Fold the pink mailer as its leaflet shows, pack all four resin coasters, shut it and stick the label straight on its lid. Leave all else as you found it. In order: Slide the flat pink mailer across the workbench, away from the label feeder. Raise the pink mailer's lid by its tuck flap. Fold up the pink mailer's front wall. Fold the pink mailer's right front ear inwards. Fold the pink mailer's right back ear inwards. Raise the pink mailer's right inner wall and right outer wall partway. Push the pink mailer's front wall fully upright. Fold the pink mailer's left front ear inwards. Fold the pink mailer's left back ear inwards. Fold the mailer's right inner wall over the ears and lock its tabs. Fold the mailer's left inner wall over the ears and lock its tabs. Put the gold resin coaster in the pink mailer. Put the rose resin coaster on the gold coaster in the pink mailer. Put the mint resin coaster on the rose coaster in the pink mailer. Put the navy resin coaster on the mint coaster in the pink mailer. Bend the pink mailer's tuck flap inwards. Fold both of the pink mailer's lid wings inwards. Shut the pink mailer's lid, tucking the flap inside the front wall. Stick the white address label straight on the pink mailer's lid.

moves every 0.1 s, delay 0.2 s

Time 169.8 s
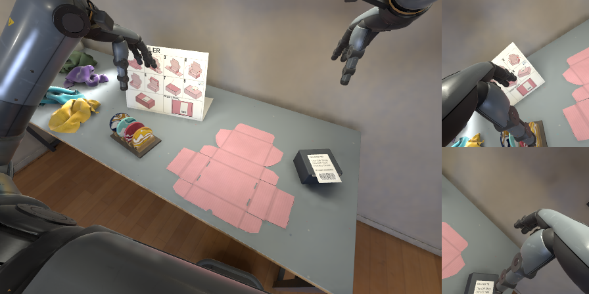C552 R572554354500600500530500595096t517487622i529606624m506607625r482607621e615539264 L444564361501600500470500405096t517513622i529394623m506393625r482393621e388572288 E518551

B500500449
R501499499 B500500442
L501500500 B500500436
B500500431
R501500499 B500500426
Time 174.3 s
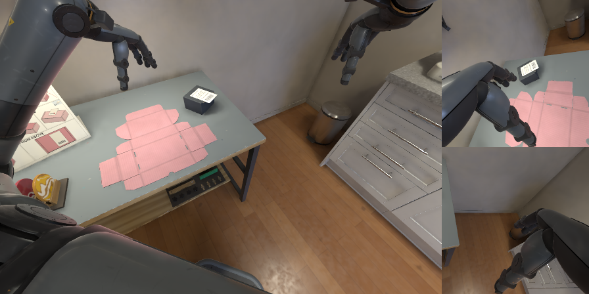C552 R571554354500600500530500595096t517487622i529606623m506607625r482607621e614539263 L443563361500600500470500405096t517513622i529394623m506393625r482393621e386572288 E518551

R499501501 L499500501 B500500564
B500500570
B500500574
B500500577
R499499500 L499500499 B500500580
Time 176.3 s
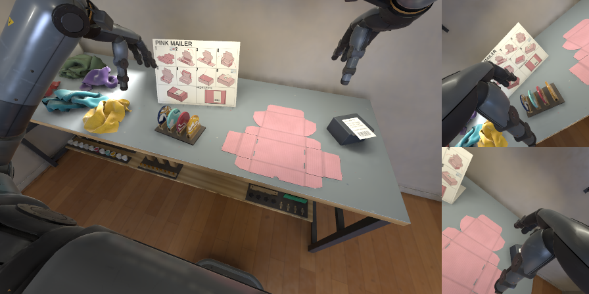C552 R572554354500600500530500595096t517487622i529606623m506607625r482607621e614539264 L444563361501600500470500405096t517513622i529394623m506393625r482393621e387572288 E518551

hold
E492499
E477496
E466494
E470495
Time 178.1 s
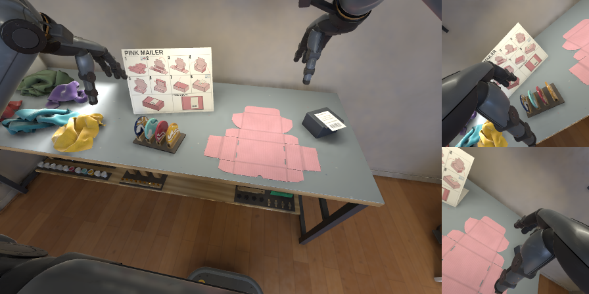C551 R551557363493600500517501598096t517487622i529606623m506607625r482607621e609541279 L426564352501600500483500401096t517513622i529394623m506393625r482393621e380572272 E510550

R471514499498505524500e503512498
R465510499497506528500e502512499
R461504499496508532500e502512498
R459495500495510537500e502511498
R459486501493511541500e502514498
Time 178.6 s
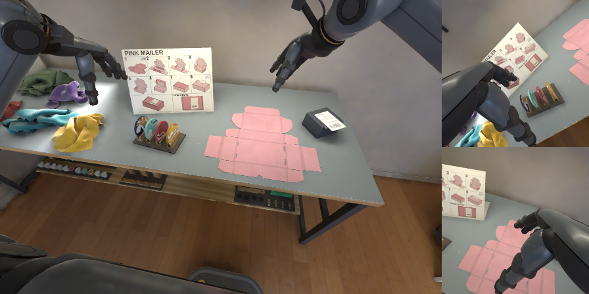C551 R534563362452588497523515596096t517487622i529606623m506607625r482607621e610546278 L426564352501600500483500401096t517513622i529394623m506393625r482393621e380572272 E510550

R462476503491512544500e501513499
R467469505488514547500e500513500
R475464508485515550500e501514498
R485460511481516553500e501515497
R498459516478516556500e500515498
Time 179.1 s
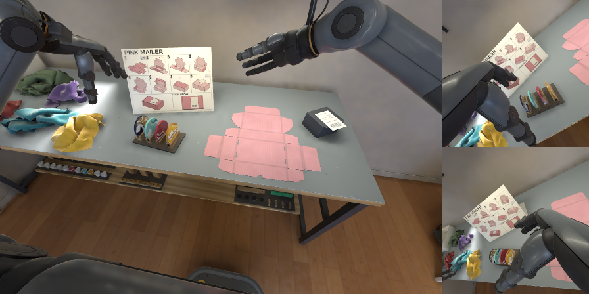C551 R512548364404526505518551584096t517487622i529606623m506607625r482607621e610551278 L426563352501600500483500401096t517513622i529394623m506393625r482393621e380572273 E510550

R511463521474517558500e501515497
R525471526471517560500e500517497
R537481531470517561500
R548494533469518562500
R557509533468519563500
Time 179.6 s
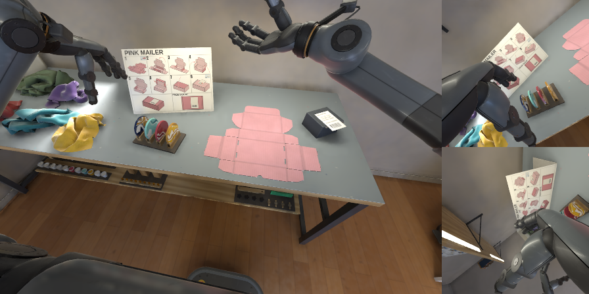C551 R518527377433440544465578552096t517487622i529606623m506607625r482607621e611560276 L426564352501600500483500401096t517513622i529394623m506393625r482393621e380572272 E510550

R561526531469520563500
R563542526470521561500e499515496
R562557519472523560500e500514494
R559568510474526558500e500514494
R554576500475528556500e499515494
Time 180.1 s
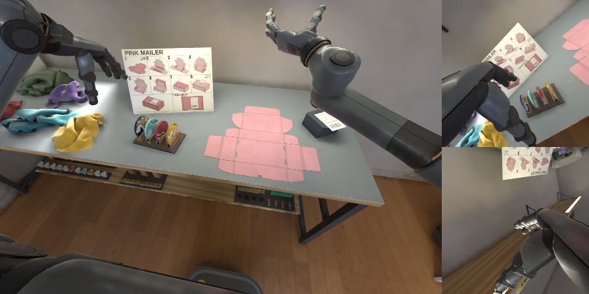C551 R553540395530460587413526542096t517487622i529606623m506607625r482607621e610569274 L426564352501600500483500401096t517513622i529394623m506393625r482393621e380572272 E510550

R550581490476530554500e499514494
R546580482477532551500e500512493
R539571477478531546500e501510493
R531556476481527539500e502507493
R523543478484523533500e503504493
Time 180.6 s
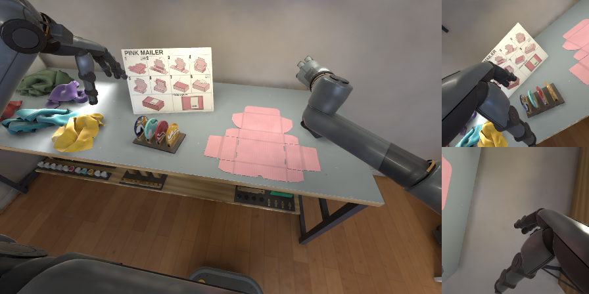C551 R582585390567551554450478584096t517487622i529606623m506607625r482607621e610576270 L426564352501600500483500401096t517513622i529394623m506393625r482393621e380572272 E510550

R517533480486519529500e503502494
R511527481487516526500e502502495
R507522482489514523500e502502495
R504518484490513520500e502502495
R502515485491511517500e502501496
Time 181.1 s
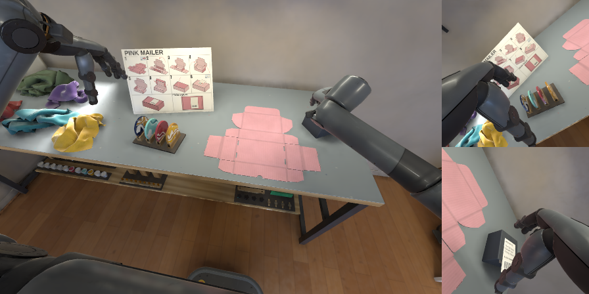C551 R590607377536593512496489599096t517487622i529606623m506607625r482607621e612579266 L426564352501600500483500401096t517513622i529394623m506393625r482393621e380572272 E510550

R500511487492509514500e502500497
R499508489494507512500
R499505492495506509500
R500503494496504506500
R500501497
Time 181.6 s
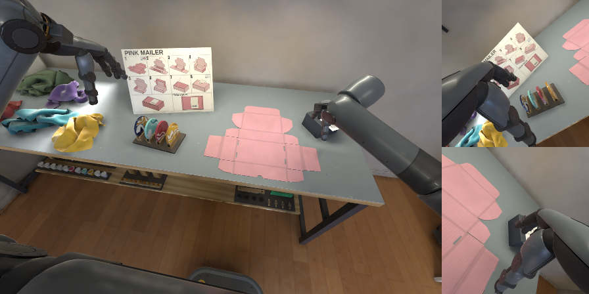C551 R590615369509599493515505599096t517487622i529606623m506607625r482607621e613580264 L426564352501600500483500401096t517513622i529394623m506393625r482393621e380572272 E510550

R500501499
R500500500500500500500
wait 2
R500513501 L510508505t500497501i500503501m500503500r500503500
R500528501 L522518512499500501500t500492502i499508501m500509500r501509500
R500546500 L534529520498500502500t500489501i499511501m500512500r501512500
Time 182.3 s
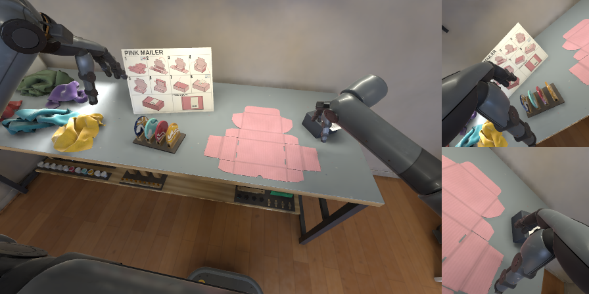C551 R590615368504599490517509598096t517487622i529606623m506607625r482607621e613580263 L426564352501600500483500401096t517513622i529394623m506393625r482393621e380572272 E510550

R500556500 L543536525498500501500t500489501i499512500m500512500r501512500
R501550500e493515496 L548540527498499501500t500489500i499511500m500512500r501512500
R500535500e495509498 L548540527498499501500t500489500i499512500m500512500r501512500
R500518500 L548540527498500501500t500489500i499510500m500511500r501511500
R500506500 L549540527498500501500t500496500i500504500m500505500r500505500
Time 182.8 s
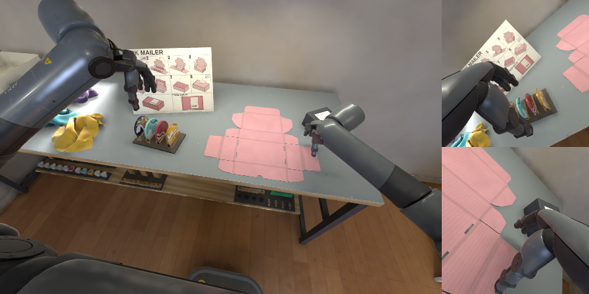C551 R590638368504599490517509598096t517487622i529606623m506607625r482607621e610588261 L445580363498600496483496401073t517499624i528410625m506409625r483409621e384569283 E510550

L549540527498500501500t500497500i500503500m500504500r500503500
L550540527499500502500t500497500
L550539527499500502500
L549539527498500501500i500502500m500501500r500501500
L548541526498500501500t500490499i499507499m500503499
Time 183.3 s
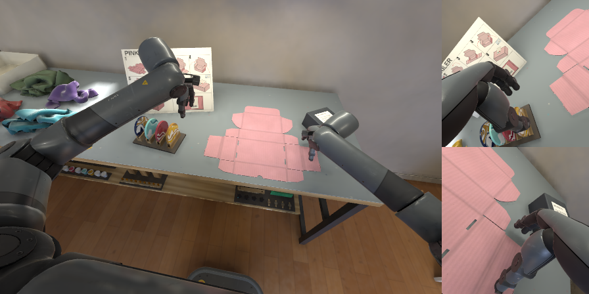C551 R590643368505599490517509598096t517487622i529606623m506607625r482607621e609589261 L471602377495599491484490402053t517489624i527419625m506419625r484419621e404577302 E510550

L545544524499500501500t500499500i500501500m500500499
L533552519499500501500i500498500m500499500
L520558512499500501500
L509551505499500500500
R499499499 L503538501499500500500
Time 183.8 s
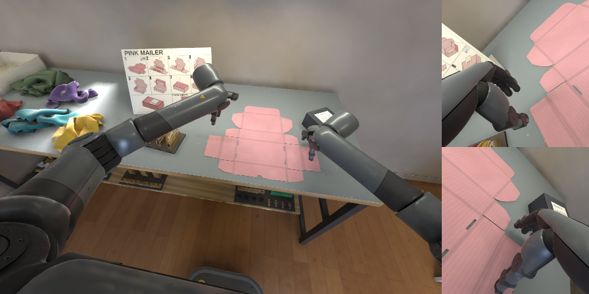C551 R590643368504599490517509598096t517487622i529606623m506607625r482607621e609589261 L495626390492599485484484402047t517485624i526422625m506420624r484420621e428583312 E510550

L500521500
hold
hold
hold
R500506499 L500506498
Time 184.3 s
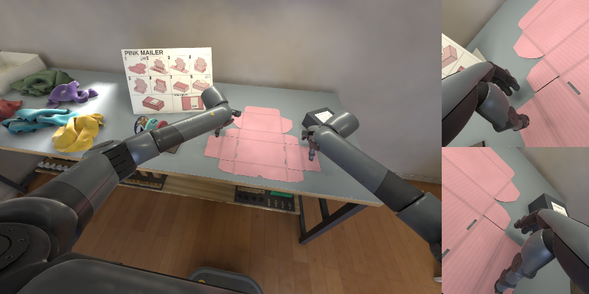C551 R590643368504599490517509598096t517487622i529606623m506607625r482607621e609589261 L497643391491598484485482403050t517486624i527420625m506420624r484420621e434588311 E510550

R499512497 L500512497
R499515496 L500514496
R500513496 L500512496
R500508497 L499507497
hold
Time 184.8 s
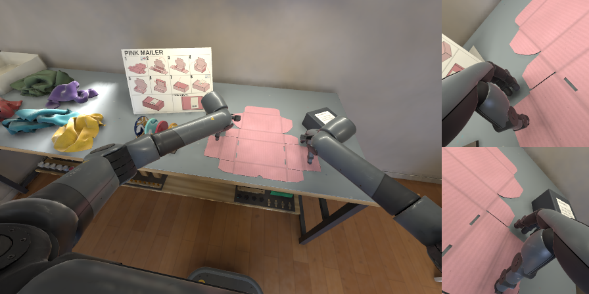C551 R590648367504599490518509598096t517487622i529606623m506607625r482607621e608591260 L497648390491598484485482403050t517486624i527420625m506420624r484420621e434590309 E510550

hold
hold
L500502501e499497502
L500503501
hold
hold
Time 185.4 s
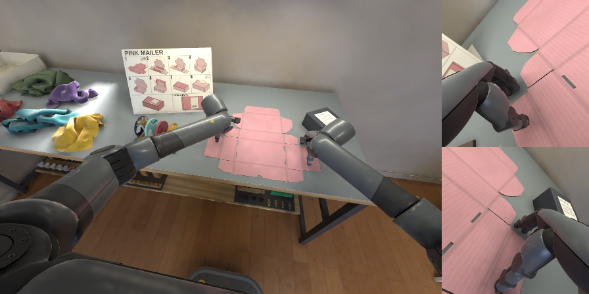C551 R590648367505599491518508598096t517487622i529606623m506608624r482607621e608592260 L497649390491598484485483403050t517486624i527420625m506420624r484420621e434590309 E510550

Rm500499501
hold
L501502500
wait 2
R494502493m500498500 L495502492
R487502484 L488503483
R479502474 L479504474
R473502468 L473505468
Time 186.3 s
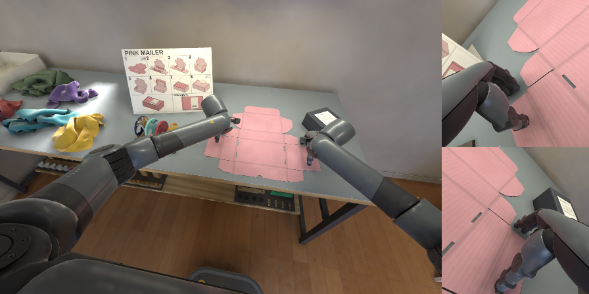C551 R589648366505599491518508598096t517487622i529606623m506608625r482607621e608592259 L496649389492598484485483403050t517486624i527420625m506420624r484420621e432590309 E510550

R472502468 L471505467
R474502470 L473506468
R475502470m500498501e504503485 L474506469i500502501
R475502470e503502486 L474506469497500501500i500503501
R475502471 L474507469
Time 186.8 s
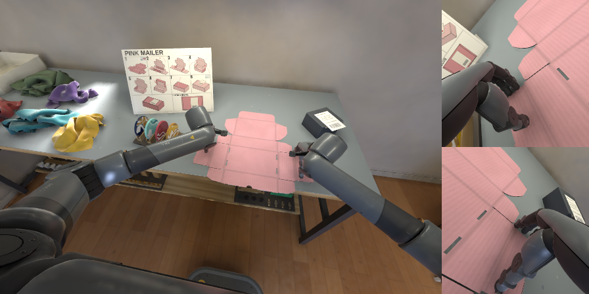C551 R576648351505600492518507598096t517487622i529607623m506607624r482607621e611595249 L484649374492599486484485402051t517486624i527418624m506420624r484420621e414594299 E510550

R476502472 L474508470i499506500
R480502477i500499500m500497500 L478508475
R485502483 L483508481i499507500
R492502491 L490508489i499507499
hold
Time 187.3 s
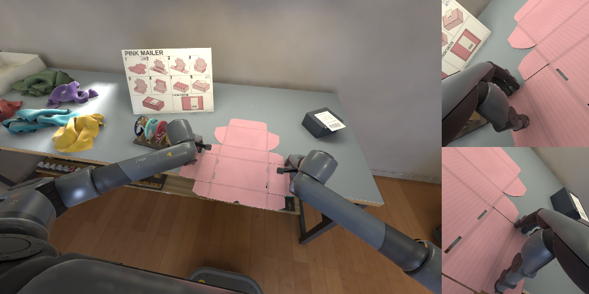C551 R564648336505600492518507598096t517487622i529606623m506607625r482607621e611597242 L472649360493599487484486402051t517486624i527417625m506419624r484420621e400593288 E510550

Li499507499
hold
Rm500499501 L498506497
L498502497e498496503
L498497498i500504501
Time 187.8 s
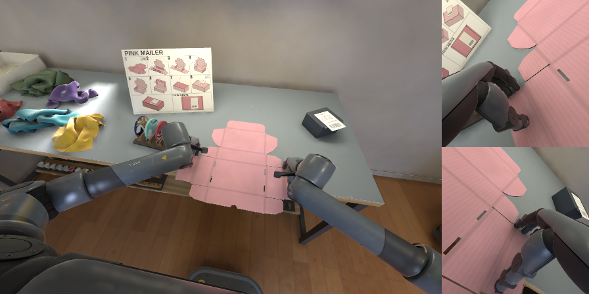C551 R562648334505600491518508598096t517487622i529606623m506606624r482607621e611598241 L470649358492599486484485402050t517486624i527421624m506419624r484420621e398592285 E510550

L501496504499501501500i500502501
L505496509i500499501
L507497510499502500500i500496500
L506498510
Rm500500501 L503502506i500497500
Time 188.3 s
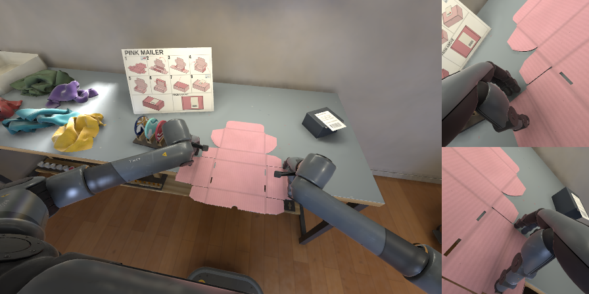C551 R562648334505600491518508598096t517487622i529606623m506606625r482607621e611598241 L471647358491598485484483403048t517486624i526424625m506419624r484420621e399591288 E510550

Rm500500501 L501507501
Rm500501500 L500508499i500499500
L499507499
L499508499
Li500498500
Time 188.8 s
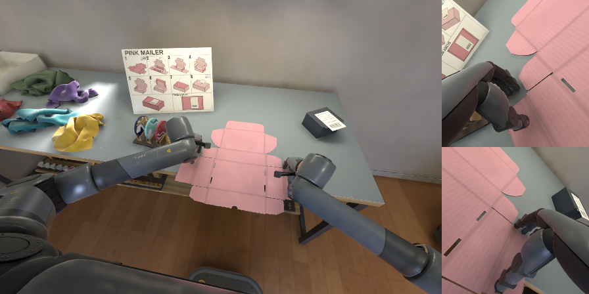C551 R562648334505600491518508598096t517487622i529606623m506607625r482607621e611598241 L473648361491598484482483403049t517486624i526421625m506419624r484420621e401592289 E510550

hold
Li500497500
Ri500501500 L499506497i500496500
L498505492
L497504487498499501500
Ri500499500 L497504487i500499501
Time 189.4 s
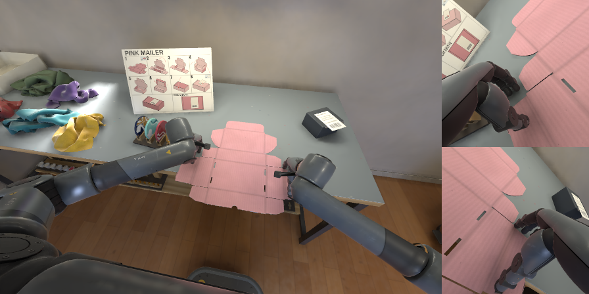C551 R562648334505600491518508598096t517487622i529606623m506607625r482607621e611598241 L472649361492599486482484403049t517486624i526421624m506419624r484420621e400592289 E510550

Rm500501500 L497505491498499501500i500502501
L498505495i500504501
Li499507500
Li499509500
Li499509500
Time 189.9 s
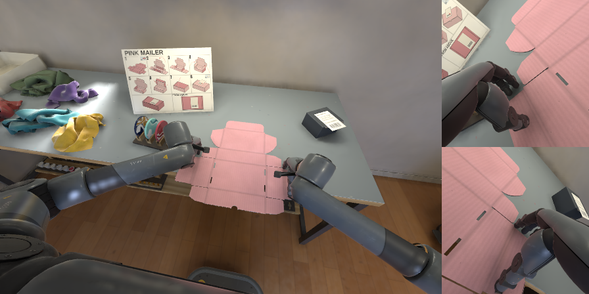C551 R562648334505600491518508598096t517487622i529606623m506607625r482607621e611598241 L472648357492599486484484403054t517486624i527413625m506419624r484420621e398592287 E510550

R501499502 L498504498i499507500
R508485512500500502500 L496499498i499507500
R516470525503501504500 L494494498500500500500
R515470538509504510500 L492494491508500498500i500501500
R511479547515506516500e497501506 L491497481516500495500i500497500
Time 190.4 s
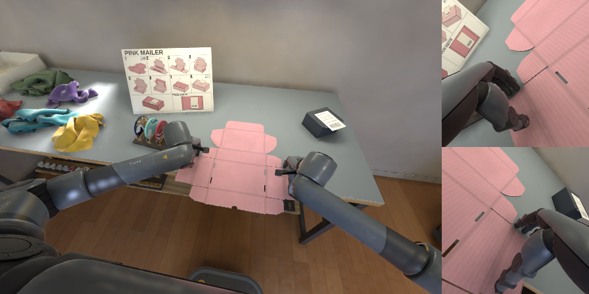C551 R564646336503600491518508598096t517487622i529606623m506607625r482607621e612597242 L471648356491598484484483403049t517486624i526422625m506419624r484420621e398592286 E510550

R509485550517507519500e492507506 L490500475520501494500i500496500
R509486551518508519500e488512507 L490500475521501493500
R509488551518508519500 L490501476521501493500
R510490551518508519500 L492502477519501494500
R510491550518508520500 L496501484512501496500
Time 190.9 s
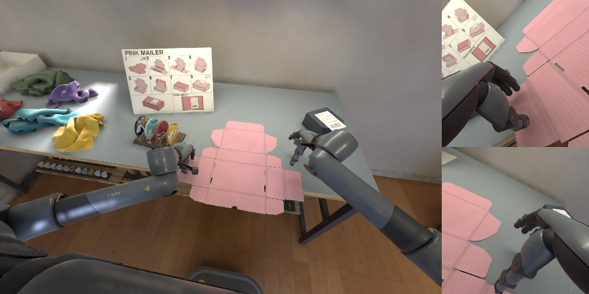C551 R569634361476596517528490595096t517487622i529606623m506607625r482607621e609598246 L466646348500599512483512402050t517486624i526421625m506419624r484420621e387591269 E510550

R509491550519508519500 L499501493
R510492550519508519500 L500503500
R509495550518508519500 L500504501
R507503548518508519500 L499505500
R502514543517508518500 L499505500
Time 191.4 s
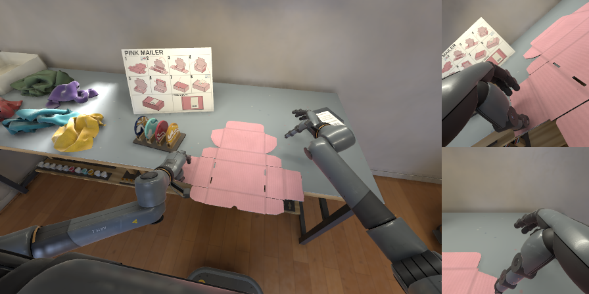C551 R573627390450571550548475584096t517487622i529606623m506608625r482607621e596606256 L464646342505595530484531406050t517487624i527421625m506420624r484420621e384591255 E510550

R493532532512506513500 L500505501
R486544521506503507500 L500505501t499500500
R489531510
R493511503
R484503503500501500500
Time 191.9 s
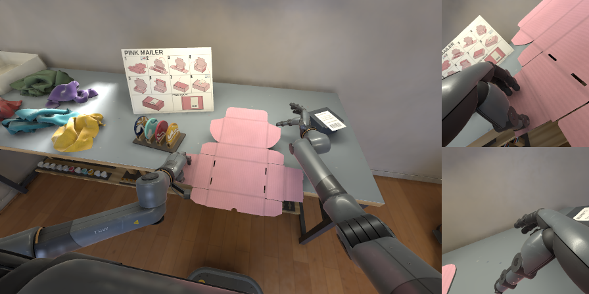C551 R572637411441541569563471572096t517487622i529606623m506608625r482607621e575606274 L464648342505595530484531406050t517487624i526421625m506420624r484420621e385592255 E510550

R469503506
R461503508
R463503507 Lt499501499
R477502504
Li500499499
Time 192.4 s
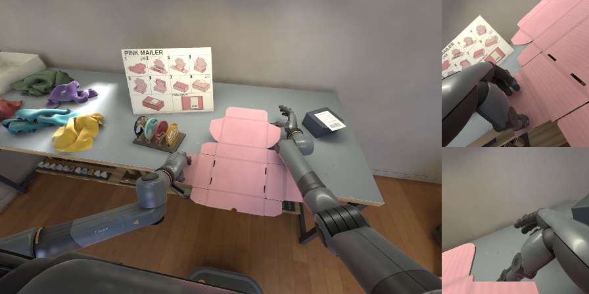C551 R560640413441540570564471571096t517487622i529606623m506608625r482607621e564605278 L464648342506595530484531406050t517486624i527420625m506420624r484420621e385592255 E510550

Lt501499500
hold
L502500500501503501500t502499501
L513491499502515505500t502498501i500500501
L526482499502528509500t502498501e491474527
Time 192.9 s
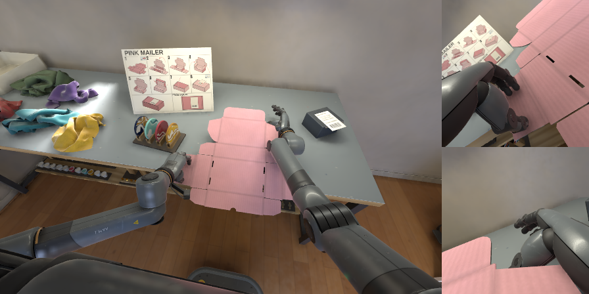C551 R554641414441541570564471571096t517487622i529606623m506608625r482607621e559605279 L464648342505595530484530406052t515488623i527420624m506420624r484420621e385592255 E510550

L534486499502534512500t501499500e495473537
L538494500503536512500i500501500e502479540
R500500500 L540499500503536512500e508482543
L540501500502535512500t500501500
L540502500502536512500
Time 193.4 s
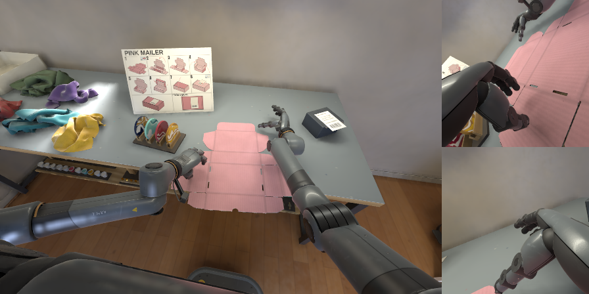C551 R554641414441541570564471571096t517487622i529606623m506608625r482607621e559605279 L478643342505595532437528428050t517486624i527420625m506420624r484420621e383583269 E510550

L541502500502536512500
L541501501502536512500
L538502500502533511500
L523506500501520507500
L508511500500507503500
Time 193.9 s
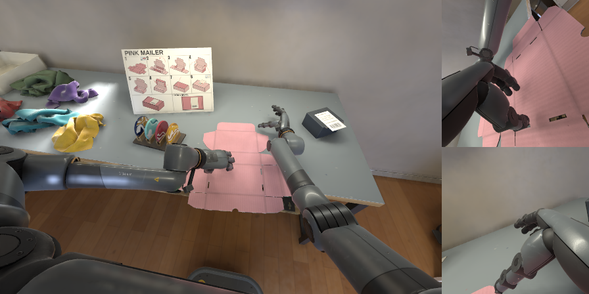C551 R554641414441541570564471571096t517487622i529606623m506608625r482607621e559605279 L501645341506594534402511486050t517487624i527420625m506420624r484420621e395571296 E510550

L500514500
R499497499 L499513499
R500488497 L498512499
R501476494
R500462489499497500500 Li500498500
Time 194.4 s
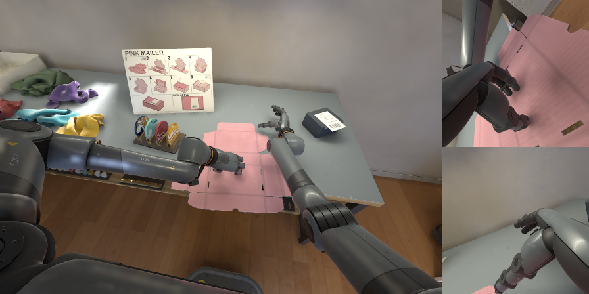C551 R555640414441541570564470571096t517487622i529606623m506608625r482607621e560605280 L508649342507594534400506505050t517487624i526421624m506420624r484420621e403568305 E510550

R497452484497495501500 Lt500499500i500497501
R494451478496493501500 L497511499502500501500
R492453474497491501500e537507478 L498512498506500500500
R488457471498485500500e557495482 L498512497511500500500i500496501
R484462468498479500500e569482486 L498513496515500500500
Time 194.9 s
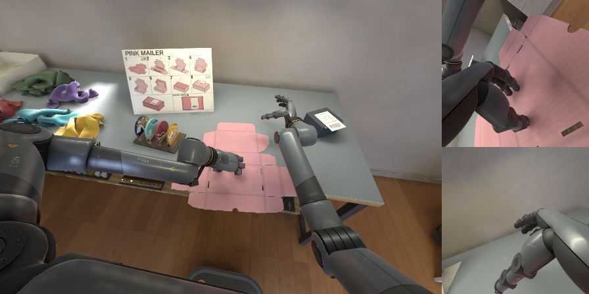C550 R553619406437543565560474576096t517487622i529606623m506608625r482607621e566613268 L508649342508593536400507505050t517487623i526422624m506420624r484420621e402569304 E510550

R483469462498477501500e567475484 L499513496517500499500
R483475457499478501500e558472482 L499513496517500499500t501498500i501494500
R482481453500479500500e551470480 L499513497517500499500
R482487451500479500500e544470479 L499513497516500499500i501492501
R482494450499479501500 L500513497516500499500
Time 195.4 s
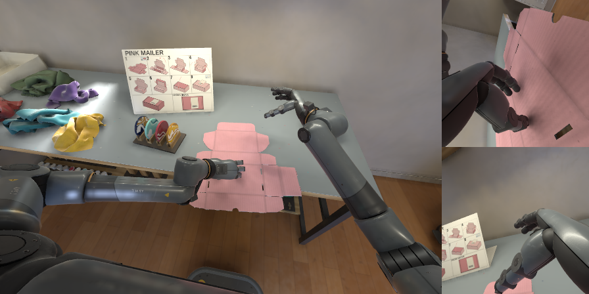C550 R545600385419544539531476592096t517487622i529606623m506607625r482607621e596605258 L508648341512578561401511506049t516487623i526423624m506420624r484420621e397586290 E510550

R482500449499480501500 L501512498517501499500i501491501
R484507450500483500500 L502511498516501499500i501490501
R487512452500487500500 L502511498514500499500
R490517456500493501500 L500511499509499501500i501491500
R493520461500497501500 Lt502500501
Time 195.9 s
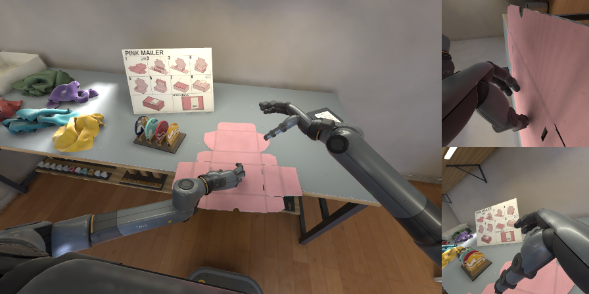C551 R534598355411545508497476597096t517487622i529606623m506607625r482607621e613594245 L507649340516553583402514511049t516486623i526421625m506420624r484420621e400606266 E510550

R495521468
R497518479
R503502503 L499509500t502501500i501494500
R511483528 L500508500497500502500t502502500
R521475549 L500506502489500503500
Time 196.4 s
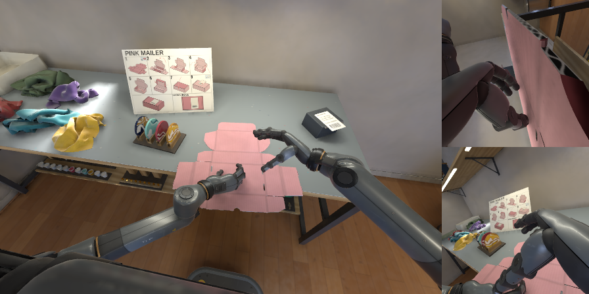C550 R530608335410544503491476597096t517487622i529606623m506608625r482607621e615596229 L507649340516546588402514511049t516485624i527419625m506420624r484420621e405613256 E510550

R530476559 L498506504480500505500i500495501
R540483559 L496506507473499507500t503501500
R548491552 L495507508468499508500e496434576
R554498537 L494508508467499508500i500497500e506431567
R552502523 L494509507469498508500t503503500i500499500e514439552
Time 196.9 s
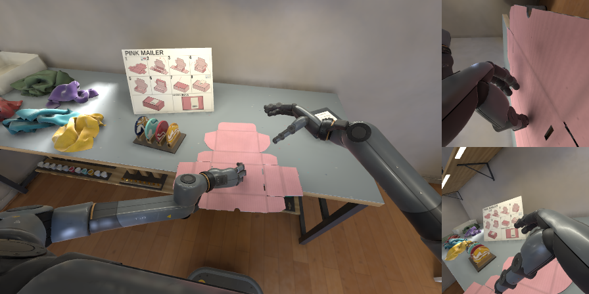C551 R542597358410544502490476597096t517487622i529606623m506608625r482607621e612594248 L509648341515566574401512509051t516486624i527417625m506420624r484420621e398596280 E510550

R532502510 L494510504480497506500t501498500m500501500e512464529
R511501503 Lt501493499i500505500m500503500e505490509
R499500501 Lt501487498i499508499m500504499
L495511499499499502500t501489499i499509500
Lt501496500i499509500m500501500
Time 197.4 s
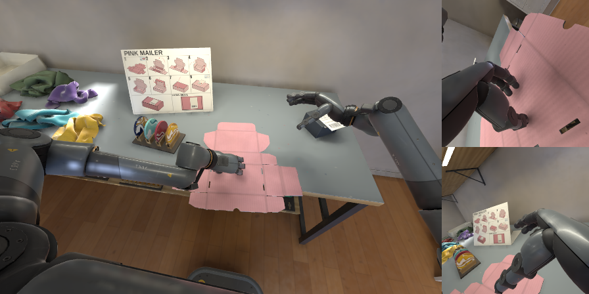C551 R561596369410544502490476597096t517487622i529606623m506608625r482607621e609592256 L508648342509591541400508505050t516483623i527414625m506421624r484420621e400570303 E510550

R501501501 Lt500503501m500499501
R501501501 Lt500506501i499508500m500498501
Lt500507501i499507500
R503505511500506500500 L495504499t500508501i499506500
R508514528500515500500 L495492499t500508501m500499500
